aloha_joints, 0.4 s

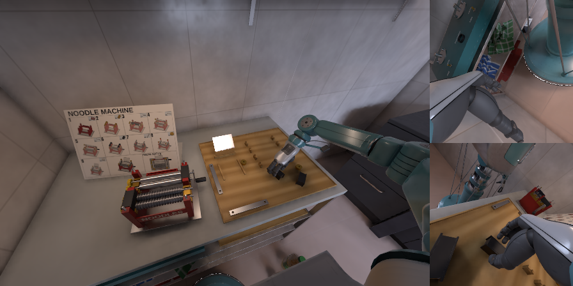R joints 59 66 -66 75 116 -81 -103, 423 -399 839, 0 0 -100, -22 98 0, 39, tips 15 20 124, 22 74 125, 4 74 125. L joints -55 20 0 110 0 -35 1, 25 336 610, -38 27 -89, -88 21 43, 96, tips 15 12 123, 21 -106 124, 4 -106 125. Torso joints 298. Base. Head -17 43. Camera 150 -25 1358, 69 -22 -69, -30 -95 0
[-0.961, 0.355, -0.004, 1.924, -0.005, -0.616, 0.016, 1.00, 0.015, 0.012, 0.123, 0.021, -0.106, 0.124, 0.004, -0.106, 0.125, 1.034, 1.145, -1.160, 1.304, 2.019, -1.406, -1.805, 0.40, 0.015, 0.020, 0.124, 0.022, 0.074, 0.125, 0.004, 0.074, 0.125, 0.298, 0.000, 0.000, 0.000, -0.302, 0.759]

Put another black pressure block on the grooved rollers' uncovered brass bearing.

[-0.961, 0.355, -0.004, 1.924, -0.005, -0.616, 0.015, 1.00, 0.015, 0.012, 0.123, 0.021, -0.106, 0.124, 0.004, -0.106, 0.125, 1.026, 1.139, -1.160, 1.296, 2.016, -1.398, -1.812, 0.37, 0.015, 0.022, 0.124, 0.022, 0.071, 0.125, 0.004, 0.072, 0.125, 0.298, 0.000, 0.000, 0.000, -0.302, 0.759]
